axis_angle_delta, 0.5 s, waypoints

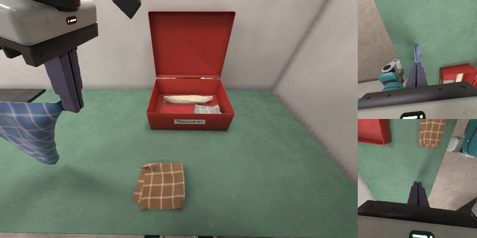R 345 209 1124, 2 37 -93, -100 4 0, 2. L 357 473 1123, -2 -30 -95, 100 -6 -1, 2. Base. Head 0 46. Camera 151 0 1280, 70 0 -72, 0 -100 0

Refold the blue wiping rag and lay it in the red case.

right position: 0.1 -0.8 -0.1; rotation: -0.98 0.05 0.17 2.0; gripper: 0.0
left position: 0.1 0.6 -0.1; rotation: 0.97 -0.11 0.23 1.2; gripper: 0.6
base: 0.0 0.0 0.0
head: 0.1 0.1
